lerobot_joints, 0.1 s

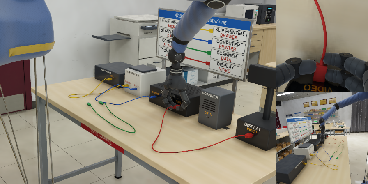R joints 80 43 -113 95 -58 -13 53, 749 -295 836, 7 0 -100, 4 100 0, 11, tips 0 -20 159, 15 11 161, -15 16 160. Torso joints 888. Base. Camera -563 -1204 1426, 72 63 -31, 67 -74 4
{"j1.pos": 80.4, "j2.pos": 42.7, "j3.pos": -113.1, "j4.pos": 94.6, "j5.pos": -58.1, "j6.pos": -13.0, "j7.pos": 52.9, "grip.pos": 7, "thumb_x.pos": 0.0, "thumb_y.pos": -20.4, "thumb_z.pos": 158.7, "index_x.pos": 15.2, "index_y.pos": 10.5, "index_z.pos": 160.6, "middle_x.pos": -15.2, "middle_y.pos": 15.9, "middle_z.pos": 159.9, "t1.pos": 887.9, "forward.pos": 0.0, "left.pos": 0.0, "turn_left.pos": 0.0}

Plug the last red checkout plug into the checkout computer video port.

{"j1.pos": 80.4, "j2.pos": 42.3, "j3.pos": -113.0, "j4.pos": 93.6, "j5.pos": -58.2, "j6.pos": -12.4, "j7.pos": 52.3, "grip.pos": 0, "thumb_x.pos": 0.0, "thumb_y.pos": -8.0, "thumb_z.pos": 152.3, "index_x.pos": 15.2, "index_y.pos": 0.1, "index_z.pos": 155.0, "middle_x.pos": -15.2, "middle_y.pos": 6.9, "middle_z.pos": 155.5, "t1.pos": 887.9, "forward.pos": -0.2, "left.pos": 0.0, "turn_left.pos": 0.0}
